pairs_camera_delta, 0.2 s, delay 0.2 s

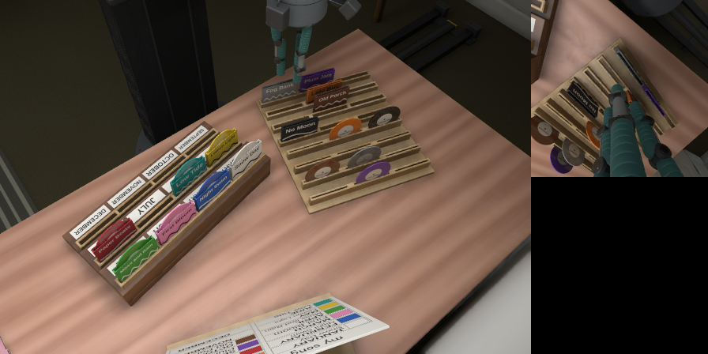R 51 -207 887, -1 54 84, -44 -76 48, 26. Base. Camera 764, 0 -54 -84

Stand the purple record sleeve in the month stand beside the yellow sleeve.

position x=+54 y=-33 z=+59 rotation rx=+0.0 ry=+2.3 rz=+4.0
